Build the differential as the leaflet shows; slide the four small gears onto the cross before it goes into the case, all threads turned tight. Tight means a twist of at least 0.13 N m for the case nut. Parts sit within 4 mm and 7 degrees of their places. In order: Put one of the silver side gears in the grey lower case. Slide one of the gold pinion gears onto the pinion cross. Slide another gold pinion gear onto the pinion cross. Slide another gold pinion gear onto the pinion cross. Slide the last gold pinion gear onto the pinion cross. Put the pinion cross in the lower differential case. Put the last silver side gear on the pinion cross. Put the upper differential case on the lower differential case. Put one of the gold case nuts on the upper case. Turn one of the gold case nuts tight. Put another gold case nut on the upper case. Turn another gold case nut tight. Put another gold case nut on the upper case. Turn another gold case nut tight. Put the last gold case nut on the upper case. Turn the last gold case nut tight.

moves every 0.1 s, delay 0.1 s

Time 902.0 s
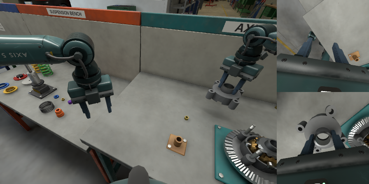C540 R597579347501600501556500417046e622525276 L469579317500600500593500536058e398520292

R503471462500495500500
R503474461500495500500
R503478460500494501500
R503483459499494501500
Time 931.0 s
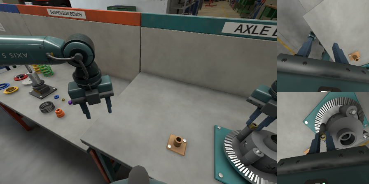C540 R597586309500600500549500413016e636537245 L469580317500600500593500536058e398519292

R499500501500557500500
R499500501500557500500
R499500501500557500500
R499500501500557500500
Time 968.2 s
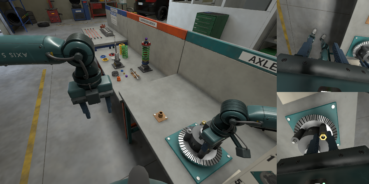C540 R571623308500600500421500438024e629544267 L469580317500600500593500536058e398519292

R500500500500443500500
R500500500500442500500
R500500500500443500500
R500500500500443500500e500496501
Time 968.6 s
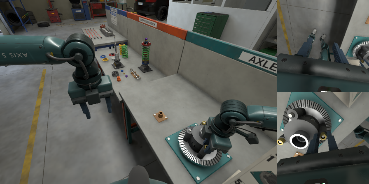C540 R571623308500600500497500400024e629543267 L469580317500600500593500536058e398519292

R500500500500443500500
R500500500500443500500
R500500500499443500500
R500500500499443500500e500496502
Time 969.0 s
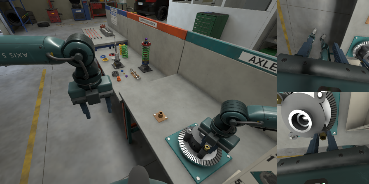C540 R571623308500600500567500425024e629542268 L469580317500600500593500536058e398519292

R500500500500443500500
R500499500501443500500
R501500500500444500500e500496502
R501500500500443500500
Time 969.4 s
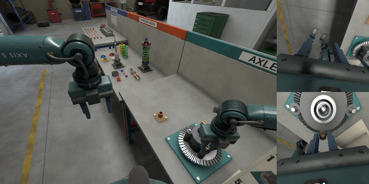C540 R571623308500600500599500514024e628540268 L469580317500600500593500536058e398519292

R500500501500447500476
R499500500500467500500
R500500500500489499500
hold
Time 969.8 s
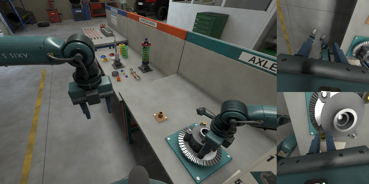C540 R571623308500600500573500568017e628540269 L469580317500600500593500536058e398519292

R501500500500504500500
R501500500500525500500
R501500500500546500500e501501500
R501500500500555500500
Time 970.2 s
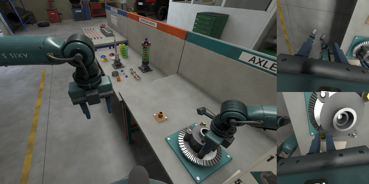C540 R571623308500600500587500549016e628540268 L469580317500600500593500536058e398519292

R501500500500558500500
R501500500500558500500e500501500
R501500500500557500500
R501500500500557500500
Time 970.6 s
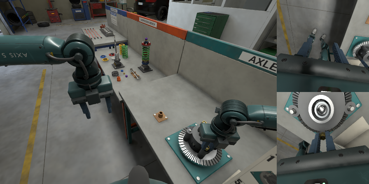C540 R571623308500600500593500465016e628541268 L469580317500600500593500536058e398519292

R501500500500557500500
R501500500500557500500e500500500
R501500500500557500500
R500500500500557500500
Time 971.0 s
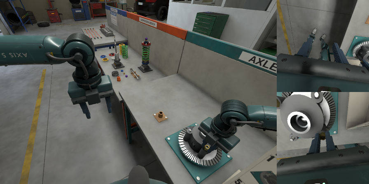C540 R571623308500600500534500406016e629542268 L469580317500600500593500536058e398519292

R500500500500558500500
R500500500500557500500
R500500500500556500500e501500499
R500500500500557500500
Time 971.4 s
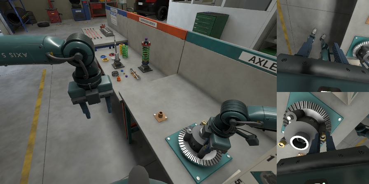C540 R571623308500600500449500414016e629543267 L469580317500600500593500536058e398519292

R500500500500558500500
R500500501500558500500
R500500501500557500500e500502500
R500500501500556500500
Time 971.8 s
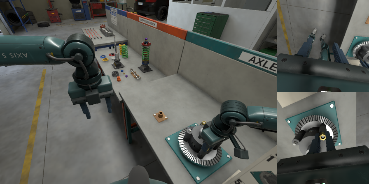C540 R571623308500600500401500484016e629545267 L469580317500600500593500536058e398519292

R501500501500556500500
R501500501500557500500e501499499
R501500501500557500500
R501500501500558500500
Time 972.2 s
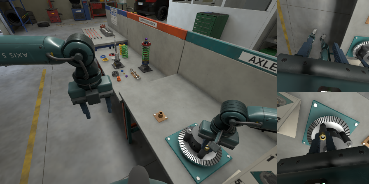C540 R571623308500600500424500565016e629545267 L469580317500600500593500536058e398519292

R501500501500553500500
R501500501500532500500
R501500500500511500500
hold
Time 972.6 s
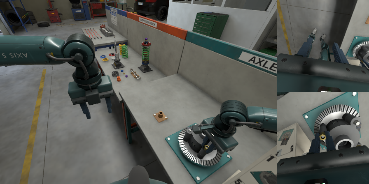C540 R571624308500600500475500597016e629546266 L469580317500600500593500536058e398519292

hold
R501500501500500500510
R501500501500500500508
R500500500500499500500
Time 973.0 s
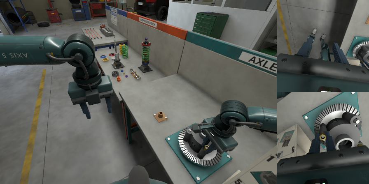C540 R571624308500600500477500597024e629546266 L469580317500600500593500536058e398519292

hold
R499500499500495500500
R500500500500476500500
R500500500500455500500e500497501
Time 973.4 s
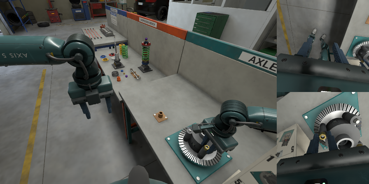C540 R571623308500600500469500595024e629546266 L469580317500600500593500536058e398519292

R500500500500444500500
R500500500500443500500
R500500500500443500500e500497501
R500500500500443500500
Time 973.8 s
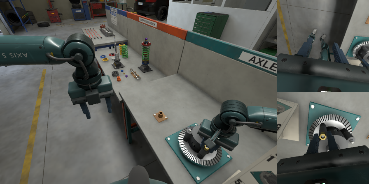C540 R571623308500600500414500551024e629546266 L469580317500600500593500536058e398519292

R500500500500442500500
R500500500500443500500e500496501
R500500500500443500500
R500500500500443500500
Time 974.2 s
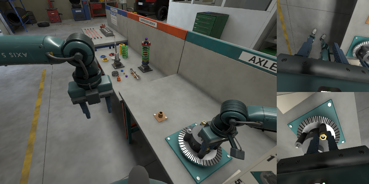C540 R571623308500600500410500456024e629544267 L469580317500600500593500536058e398519292

R500500500500443500500
R500500500500444500500e500496501
R500500500500443500500
R500500500500443500500
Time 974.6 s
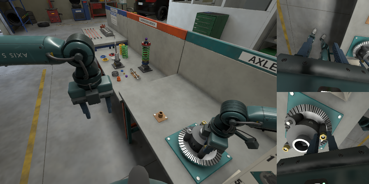C540 R571624308500600500475500403024e629543268 L469580317500600500593500536058e398519292

R500500500500443500500e499497502
R501500500500443500500
R500500500500443500500
R500500500500442500500
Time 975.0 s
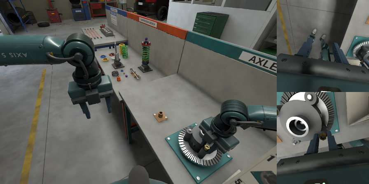C540 R571623308500600500558500419024e629542268 L469580317500600500593500536058e398519292

R500500500500444500500e499495503
R500500500500444499500
R500500500500442499500
R500500500500443500500
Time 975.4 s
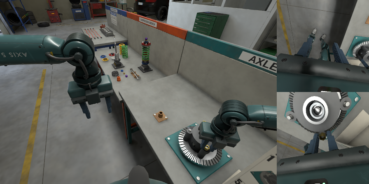C540 R571623308500600500600500492024e628540268 L469580317500600500593500536058e398519292

R500500500500443500500
R500500500500447500476e500496502
R500500500500467500500
R500500500500488500500
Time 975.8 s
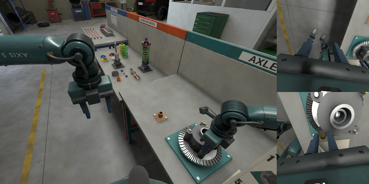C540 R571624308500600500579500561020e628540268 L469580317500600500593500536058e398519292

hold
R501500500500504500500
R501500500500525500500
R501500500500546499500
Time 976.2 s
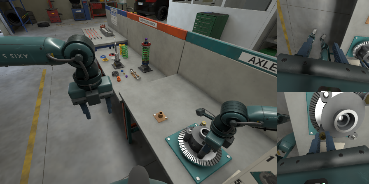C540 R571624308499600500577500564016e628540268 L469580317500600500593500536058e398519292

R501500500500555500500e500501501
R501500500500557500500
R501500500500557500500
R501500500500557500500
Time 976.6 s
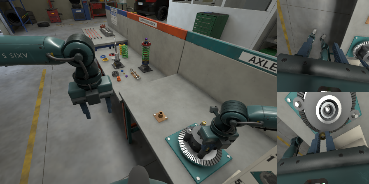C540 R571623308500600500599500485016e629541268 L469580317500600500593500536058e398519292

R501500500500556500500
R501500500500557500500e500501500
R501500500500557500500
R501500500500557500500
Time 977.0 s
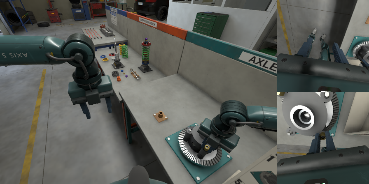C540 R571623308500600500553500415016e629542268 L469580317500600500593500536058e398519292

R501500500500557500500e500500500
R501500500500557500500
R501500500500558500500
R501500500500557500500
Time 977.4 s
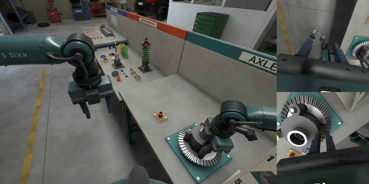C540 R571624308500600500468500405016e629543268 L469580317500600500593500536058e398519292

R501500500500557500500
R501500500500556500500e500499500
R501500500500557500500
R501500500500557500500
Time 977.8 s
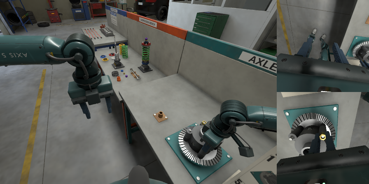C540 R571623308500600500407500462016e629543267 L469580317500600500593500536058e398519292

R501500500500558500500
R500500500500557500500
R500500500500557500500
R500500500500557500500e500500500
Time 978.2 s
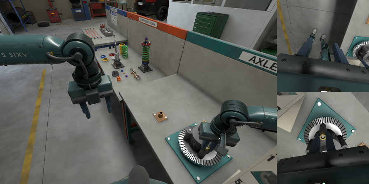C540 R571623308500600500412500547016e629545266 L469580317500600500593500536058e398519292

R501500500500557500500
R500500500500554500500
R500500500500533500500
R500500500500511500500
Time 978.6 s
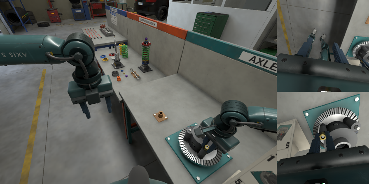C540 R571623308500600500472500596016e629546266 L469580317500600500593500536058e398519292

hold
hold
R500500500500500500510
R500500500500500500508
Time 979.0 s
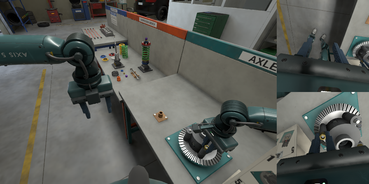C540 R571623308500600500477500597016e629546266 L469580317500600500593500536058e398519292

hold
hold
R500500500500495500500
R500500500500475500500
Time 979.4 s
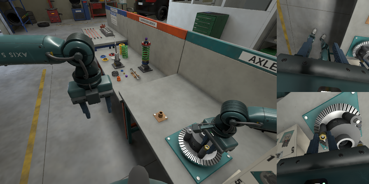C540 R571623308500600500477500597024e629546266 L469580317500600500593500536058e398519292

R500500500500454500500e499496502
R500500500500446500500
R500500501500444500500
R500500500500442500500
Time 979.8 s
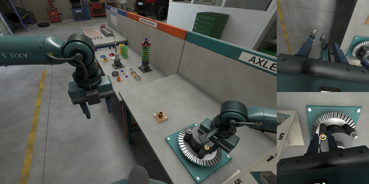C540 R571624308500600500420500560024e629546267 L469580317500600500593500536058e398519292

R500500500500443500500e500497501
R501500500500443500500
R500500500500443500500
R500500500500444500500e500495502
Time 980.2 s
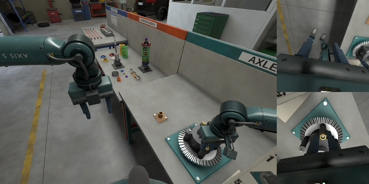C540 R571624308500600500403500477024e629545267 L469580317500600500593500536058e398519292

R500500500500444500500
R500499500500444500500
R500500500500442500500
R500500500500443500500
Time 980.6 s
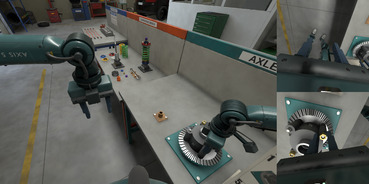C540 R571623308500600500455500411024e629543268 L469580317500600500593500536058e398519292

R500500500500444500500e500496501
R500500500500442500500
R500500500500443500500
R500500500500442500500e500496501
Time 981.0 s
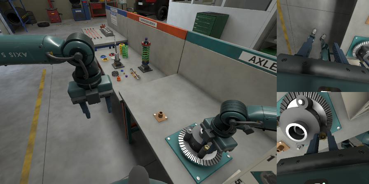C540 R571623308500600500540500408024e628542268 L469580317500600500593500536058e398519292

R500500500500444500500
R500500500500444500500
R500500500500443500500
R500500500500442500500e499496503
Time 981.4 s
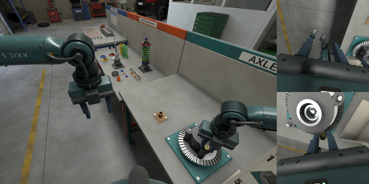C540 R571624308500600500595500470024e628541268 L469580317500600500593500536058e398519292

R500500500500442500500
R500500500500443500500
R501500500500448499476
R501500500500467499500
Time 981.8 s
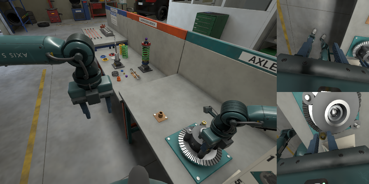C540 R571624308500600500584500554023e628540268 L469580317500600500593500536058e398519292

R500500500500489500500
hold
R501500501500504500500
R501500501500523500500e500499501
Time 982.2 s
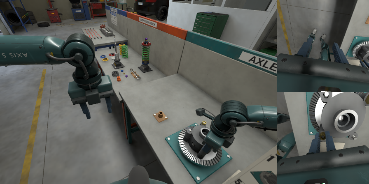C540 R571624308500600500573500569016e628540269 L469580317500600500593500536058e398519292

R501500501500544500500
R501500501500554500500
R501500501500556500500
R501500501500557500500e501499500
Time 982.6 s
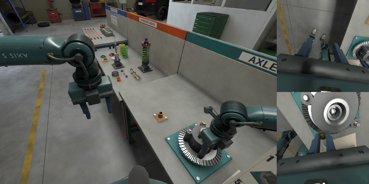C540 R571624308500600500599500511016e628541268 L469580317500600500593500536058e398519292

R501500501500556500500
R501500501500555500500
R501500501500556500500
R501500501500556500500
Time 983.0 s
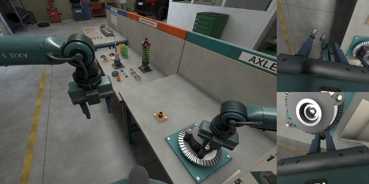C540 R571624308500600500574500433016e628542268 L469580317500600500593500536058e398519292

R501500500500555500500e500500500
R501500500500555500500
R501500500500556500500
R501500500500556500500
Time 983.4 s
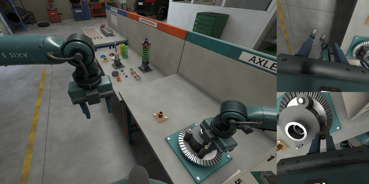C540 R571624308500600500500500400016e629543268 L469580317500600500593500536058e398519292

R501500500500556500500
R501500500500556500500e500502499
R501500500500555500500
R501500500500555500500
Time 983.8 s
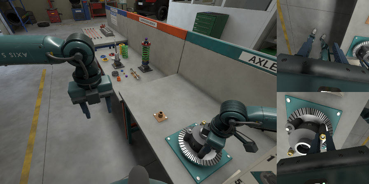C540 R571624308500600500424500434016e629544267 L469580317500600500593500536058e398519292

R501500500500555500500e500502499
R501500500500554500500
R501500500500553500500
R501500500500544500500
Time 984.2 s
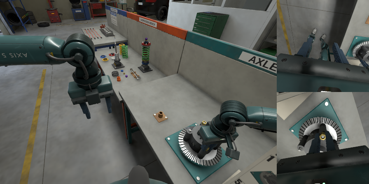C540 R571624308500600500400500501016e629545267 L469580317500600500593500536058e398519292

R500500500500533500500e500497501
R500500500500529500500
R500500500500526500500
R500500500500517500500
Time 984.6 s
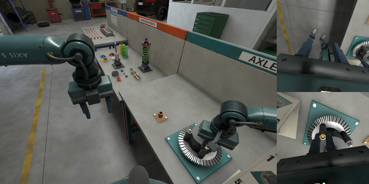C540 R571624308500600500416500554017e629545267 L469580317500600500593500536058e398519292

hold
hold
R500500500500501500510
hold
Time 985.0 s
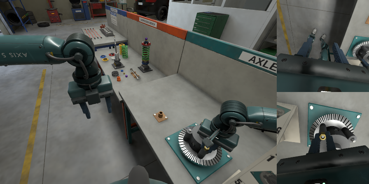C540 R571624308500600500424500565017e629545267 L469580317500600500593500536058e398519292

hold
hold
hold
hold
R500491500
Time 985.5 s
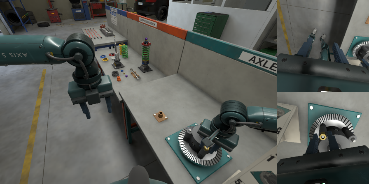C540 R571624308500600500425500566027e629545267 L469580317500600500593500536058e398519292

R501481500500499500500
R504472501500495500500
R509468503500488500505
R520472507500476500500
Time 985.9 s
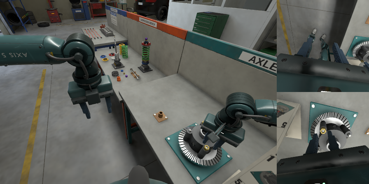C540 R573612309500600500419500559032e631542263 L469580317500600500593500536058e398519292

R529479510500464500500
R534483512500458500500
R536484512500455500500
R536484511500454500500
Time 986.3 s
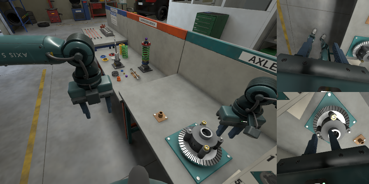C540 R587604314499600500400499502032e634540255 L469580317500600500593500536058e398519292

R538485508500453499500
R541487503500453499500
R544489497500454499500
R546490490499455498500
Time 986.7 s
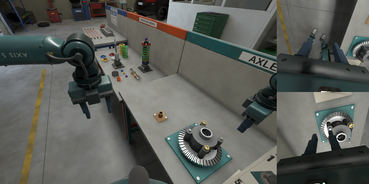C540 R605598315500600500422500437032e635540246 L469580317500600500593500536058e398519292

R548491482497456496500
R548493474495459491500
R547494468495462487500
R547494465496463484500e499506457 Le500499500
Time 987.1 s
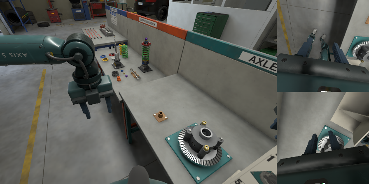C540 R627594304513599497474501403032e637540233 L469580317500600500593500536058e398519292

R548493463498463482500
R546493464501465481500
R542494467502468482500
R531495476502475487500
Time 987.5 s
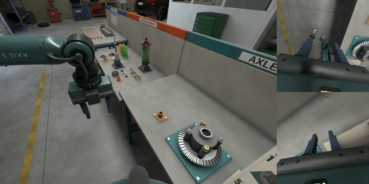C540 R645592290536593509521501402032e634543214 L469580317500600500593500536058e398519292

R520496486502484492500e487504471
R510498494501493496500
R503500499500498499500
hold
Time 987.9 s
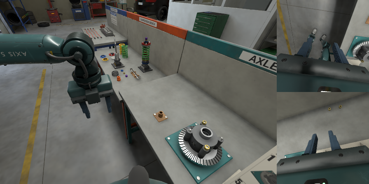C540 R653589284543588519541500409032e628543199 L469579317500600500593500536058e398518292

hold
hold
hold
B497499500
B487494501
